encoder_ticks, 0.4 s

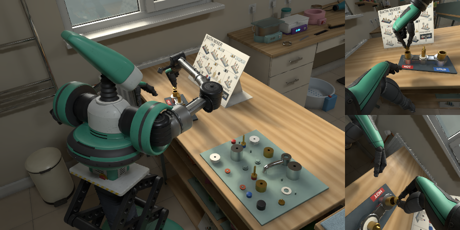R joints 101 20 -81 79 80 -61 -4, 611 52 118, 12 -10 -99, 48 88 -2, 0, tips 16 36 124, 17 51 125, 6 45 63, -10 43 56, -22 42 50. L joints 27 54 -13 127 65 -67 36, 482 149 74, -6 -46 -89, -97 23 -5, 96, tips 15 12 123, 21 -106 124, 4 -106 125, -13 -107 122, -28 -104 102. Torso joints 171. Base. Camera -574 -740 927, 67 47 -58, 51 -85 -10
3193,2272,1122,2950,2957,1349,2005,0,16,36,124,17,51,125,6,45,63,-10,43,56,-22,42,50,2358,2657,1902,3494,2791,1291,2452,96,15,12,123,21,-106,124,4,-106,125,-13,-107,122,-28,-104,102,171,0,0,2048

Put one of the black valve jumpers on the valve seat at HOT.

3177,2268,1114,2945,2945,1359,2006,0,18,47,121,18,47,123,6,45,63,-10,44,56,-22,42,50,2357,2657,1903,3494,2792,1292,2452,96,15,12,123,21,-106,124,4,-106,125,-13,-107,122,-28,-104,102,171,0,0,2048
